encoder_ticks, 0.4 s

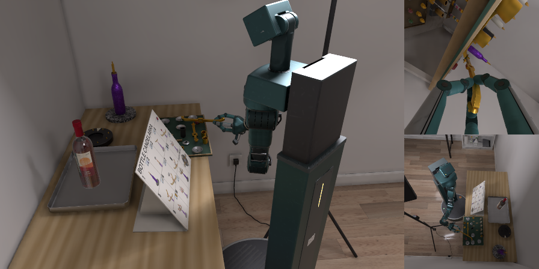R joints 55 19 99 48 -97 -70, 513 -231 59, 90 44 -1, -5 13 99, 1, tips 0 -3 149, 11 6 151, -9 5 151. Torso joints 459. Base. Camera -511 856 901, 61 -59 -52, -70 -71 -2
2679,2263,3172,2591,944,1253,1,0,-3,149,11,6,151,-9,5,151,459,0,0,2048

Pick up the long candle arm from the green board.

2688,2292,3141,2623,866,1332,30,0,14,138,-26,-11,118,26,-10,120,459,0,0,2048
